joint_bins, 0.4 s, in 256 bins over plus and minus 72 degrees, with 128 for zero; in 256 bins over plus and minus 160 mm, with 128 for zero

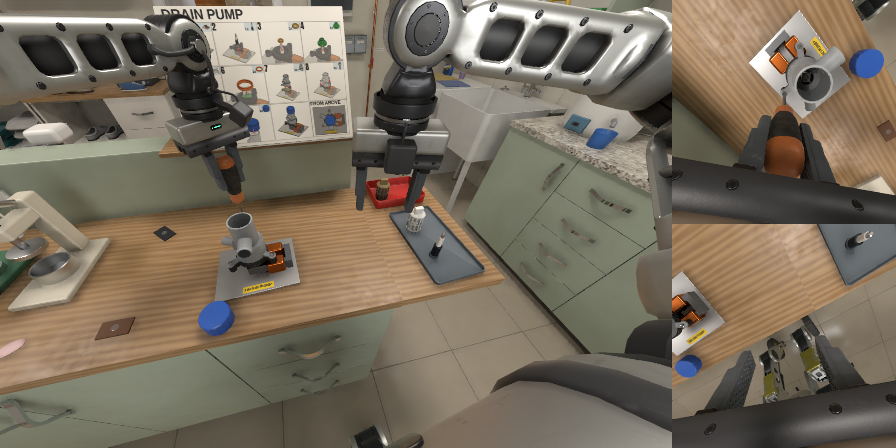R joints 113 54 -93 121 109 -96 92, 353 -196 252, 0 0 -100, -41 -91 0, 66. L joints 109 5 -109 54 -63 88 75, 548 37 229, -1 -1 -100, -50 87 -1, 29. Torso joints 456. Base. Head -20 44. Camera 117 -28 473, 68 -25 -69, -34 -94 0

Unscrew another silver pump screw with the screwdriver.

128 128 128 128 128 128 128 153 133 127 117 130 137 122 217 0 128 128 128 128 128 128
